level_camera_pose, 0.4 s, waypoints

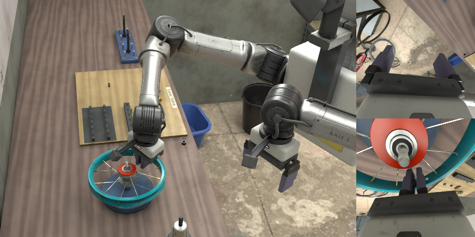R -59 895 997, -6 98 18, -76 -17 63, 8. L 230 690 748, 0 100 0, -64 0 77, 94. Base. Camera 1830, 3 60 80, 100 -5 0
R485724499494598518424483563008 L557672437500600500436500577094 B500500500

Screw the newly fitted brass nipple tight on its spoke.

R485724499461579548447438558000 L558672437
